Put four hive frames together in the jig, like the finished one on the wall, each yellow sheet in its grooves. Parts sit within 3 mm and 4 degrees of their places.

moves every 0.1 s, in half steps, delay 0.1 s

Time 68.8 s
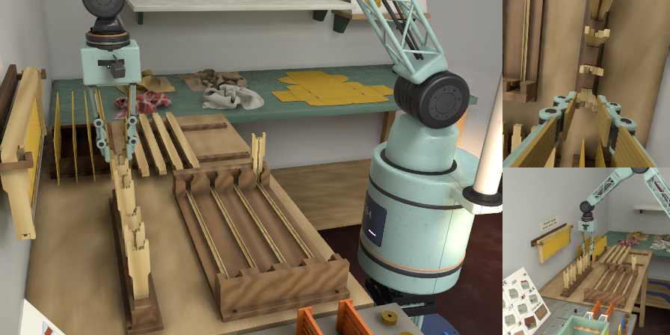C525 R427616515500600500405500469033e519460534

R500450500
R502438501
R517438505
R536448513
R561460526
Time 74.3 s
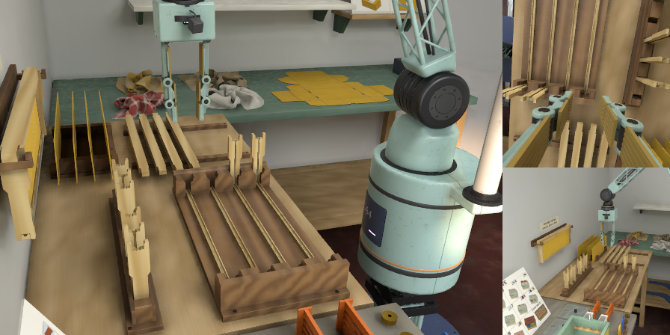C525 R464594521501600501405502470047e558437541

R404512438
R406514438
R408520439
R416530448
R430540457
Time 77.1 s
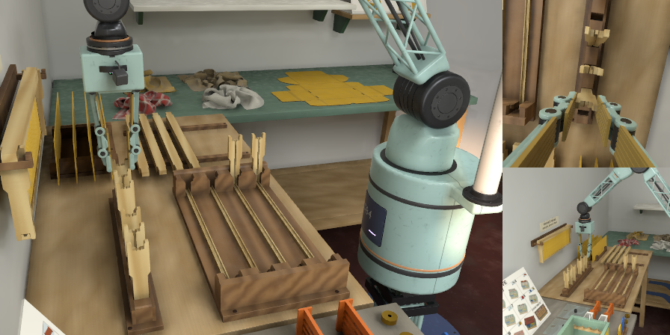C525 R432616501500600500405500469033e522459527

R500470500
R500448500
R504436499
R525436495
R548446488
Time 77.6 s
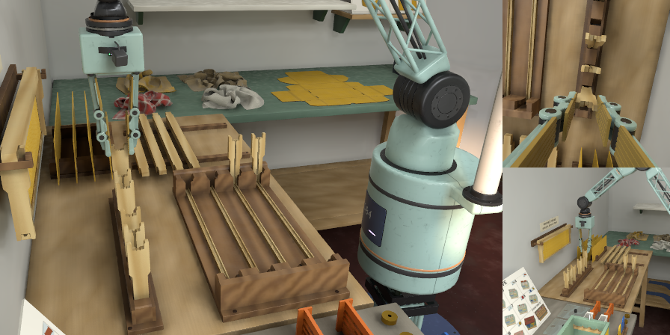C525 R432605501500600500405500469033e526456528

R578460481
R600472477
R611482475
R611486475
R612492473
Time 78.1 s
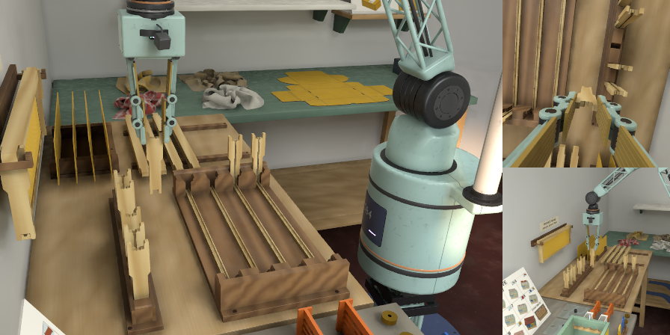C525 R455596495498600500405498469033e545444528

R612494471
R612494466
R611492462
R606494456
R606496452
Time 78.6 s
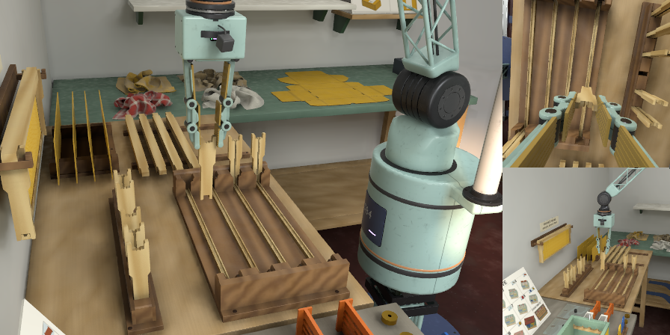C525 R484594486498600501405498469033e565436528

R603496447
R601494442
R598494437
R595494432
R593494427
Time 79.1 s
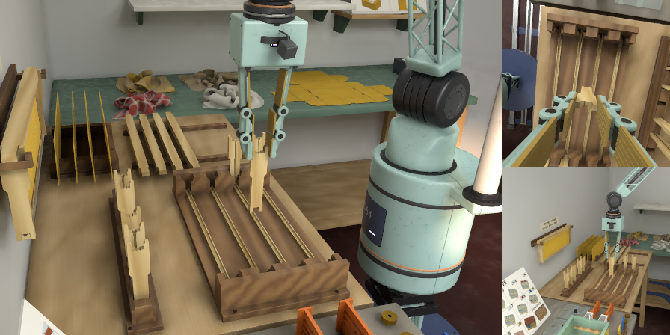C525 R510593471498600502405498470033e581432527

R589498426
R589500426
R587504425
R582512428
R573520437
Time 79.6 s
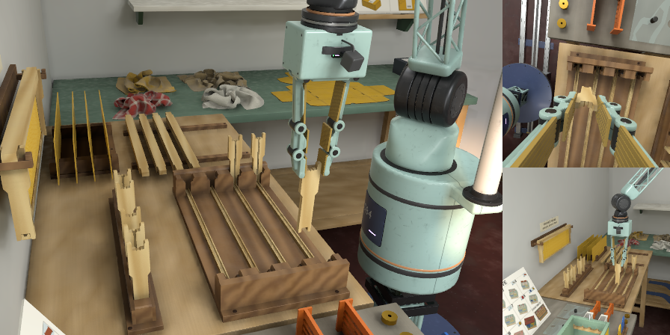C525 R533593452498600502405498470033e590431522

R549526457
R526526477
R507520490
hold
hold
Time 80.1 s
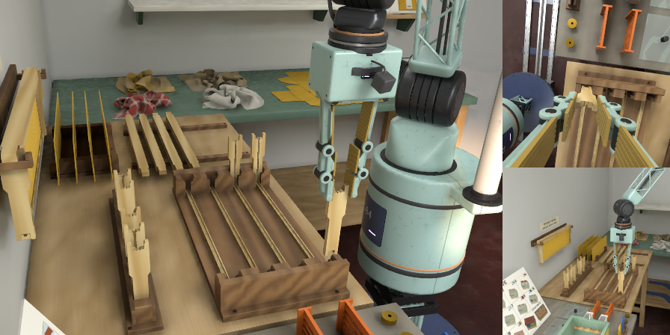C525 R542598444500600500405500469033e590433515

hold
R500510500
R500522500
R500532500
R500536500
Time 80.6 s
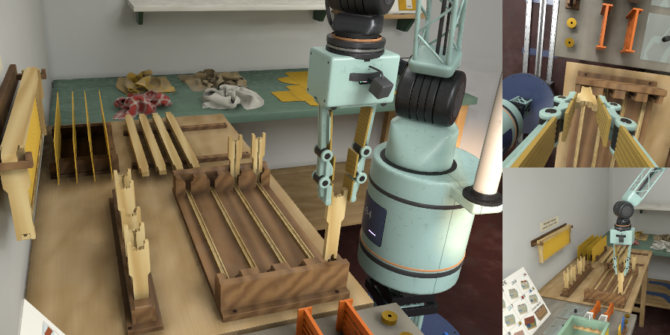C525 R541601444500600500405500469033e589433514

R500544500
R500548500
R500544500
R500534500
R500520500
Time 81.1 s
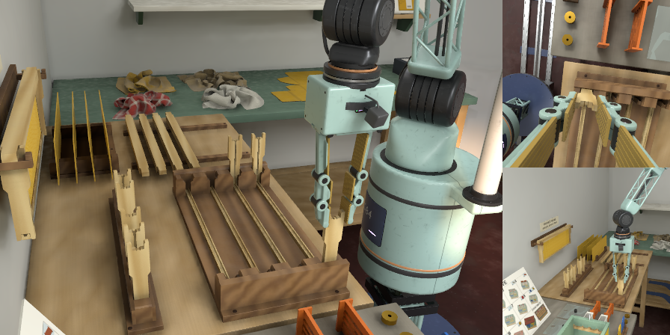C525 R541612444500600500405501469033e584436506

R500512500
R500506500
R500504500
R500504500
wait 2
R500502500499500502510
hold
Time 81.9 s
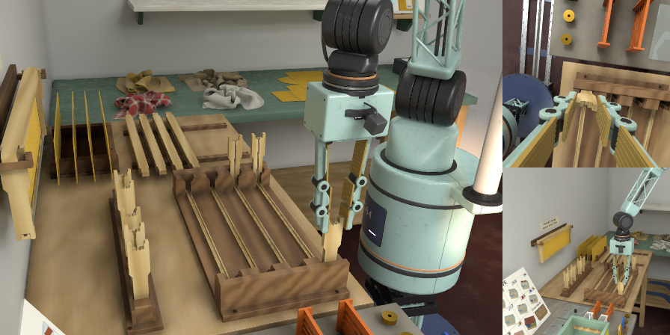C525 R541615444500600500405500469033e582437504

hold
R500498500
R502484501
R500470500
R498448499
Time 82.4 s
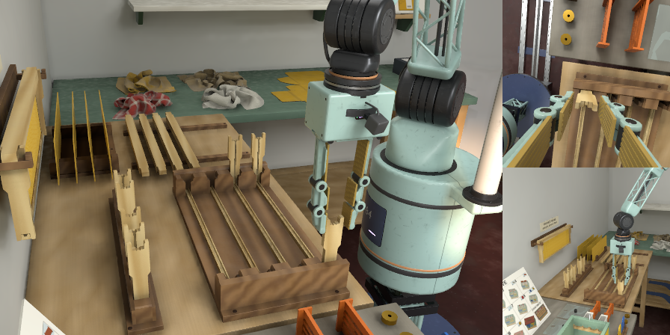C525 R541614444499600500405499469044e583437505

R490434497
R469430492
R444442484501500498503
R417458476
R402472471
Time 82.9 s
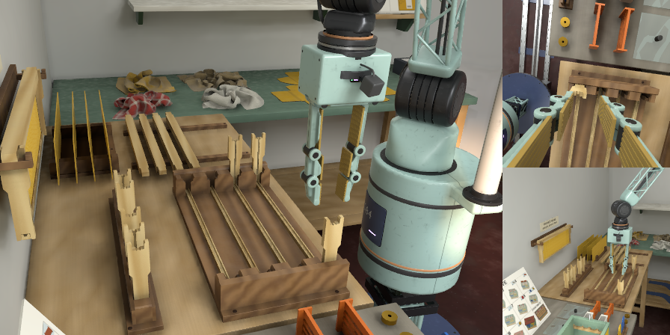C525 R535598443500600499405499469044e587434513

R393486468
R392492470
R390498469
R390502469
R391506467
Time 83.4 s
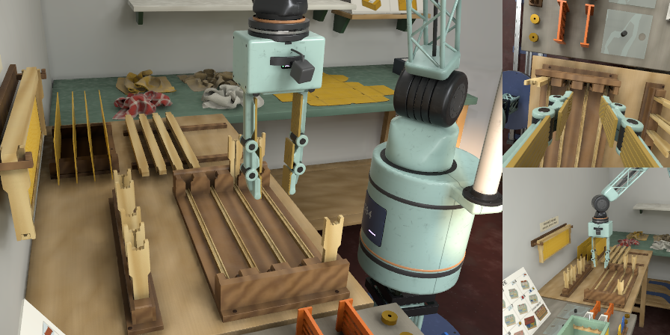C525 R509593435502600500405502469047e572440506

R390508469
R391510467
R390512469
R390516469
R390522469
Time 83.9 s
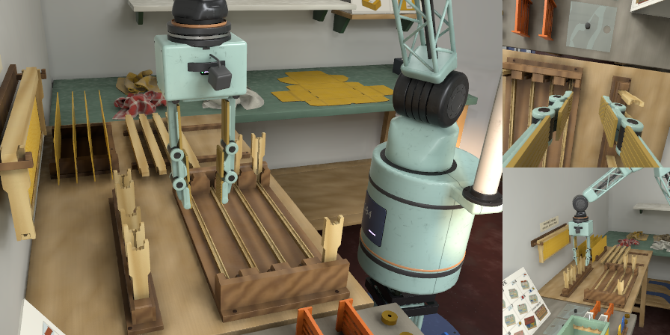C525 R481595428502600500405502469047e554450496

R402530471
R416536475
R444536484
R471532491
R490518497
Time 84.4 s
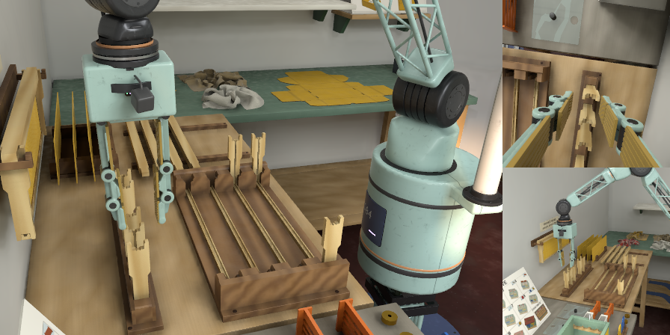C525 R458602422502600501405502469047e537462488

hold
hold
hold
R500514500
R502524501
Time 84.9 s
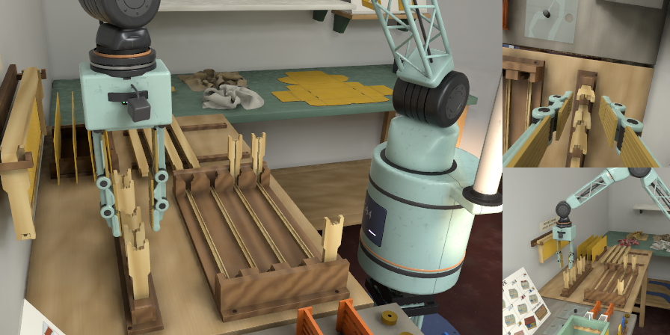C525 R457604421500600500405500469047e537463488

R502538501
R500544500
R500542500
R500530500
R500514500
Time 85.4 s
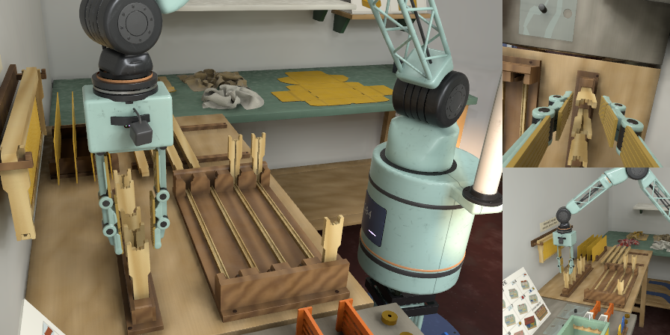C525 R457613421500600500405500469047e534466485

R500508500500500500460
R500504500500500500460
R500504500500500500460
R500502500500500500465
hold
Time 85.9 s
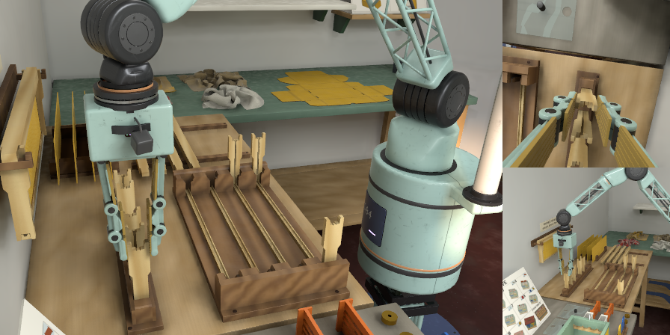C525 R457616421500600500405500469034e533467485

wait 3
R500490500
R500474500
R500450500
R502438501
R517438505
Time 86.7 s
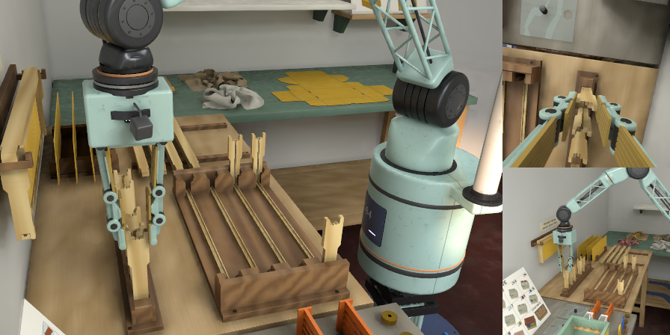C525 R457609421500600500405500469033e535465486

R537448510
R563458518
R587466524
R602472529
R606480530
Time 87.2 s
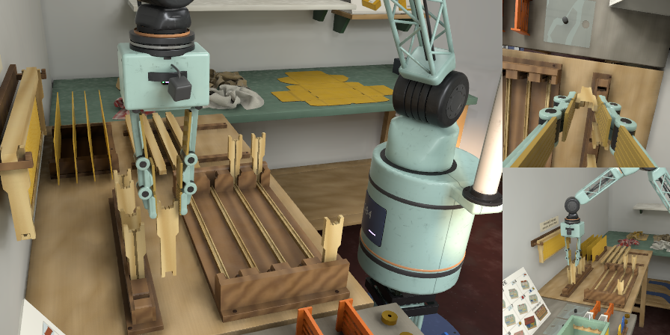C525 R472597425499600499405498469033e547454493

R604486529
R605488527
R604490529
R606492530
R606496530
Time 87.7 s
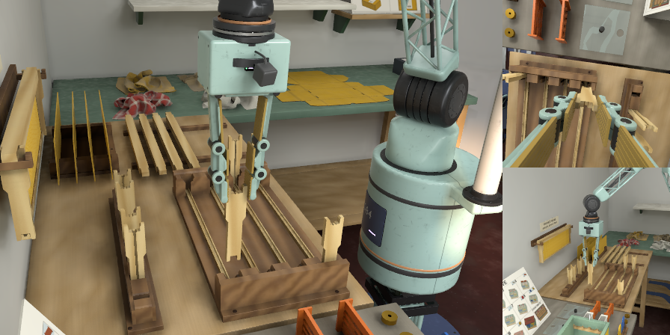C525 R500594432498600499405498470033e566443502

R606500530
R598508527
R585516523
R556524514
R529524507501500496500
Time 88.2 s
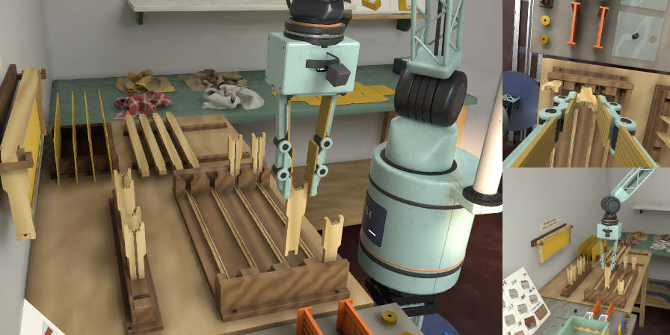C525 R525595439498600500405498469033e582436510

R508518501
hold
hold
hold
R500510500
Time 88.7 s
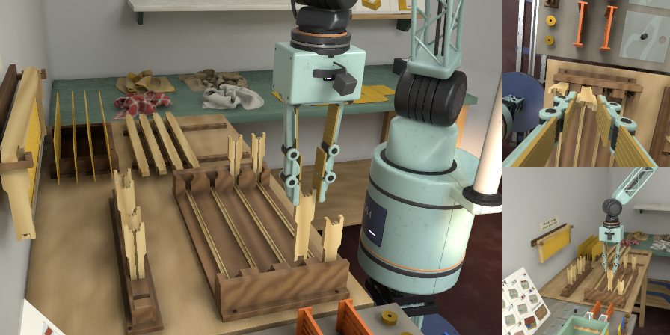C525 R527598439500600500405500469033e582436509

R500522500
R498532499
R500536500
R500544500
R500550500
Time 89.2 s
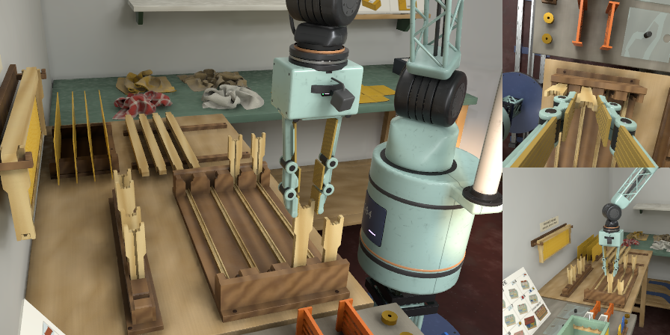C525 R527605439500600500405500469033e579438506

R500544500
R500536500
R500520500
R500510500
R500506500
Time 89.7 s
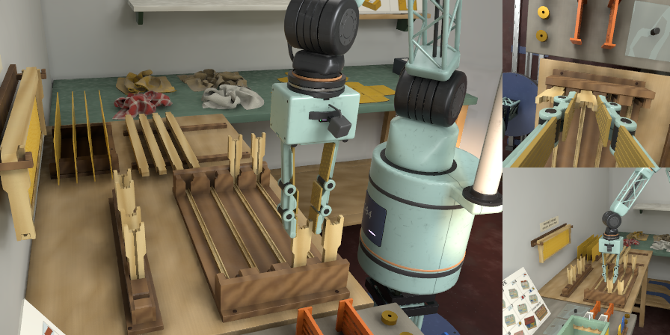C525 R527614439500600500405500469033e575441500

R500506500
hold
hold
R500504500500500500510
R500502500
